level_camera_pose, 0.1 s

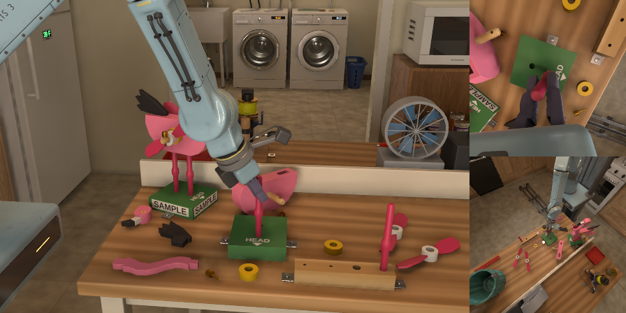R 44 395 807, 46 87 20, 40 0 -92, 11. Base. Camera 518, 0 37 93, 100 1 0
R511599452546587520540500408011 B500500500

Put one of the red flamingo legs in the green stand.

R511599452546587520540500408022
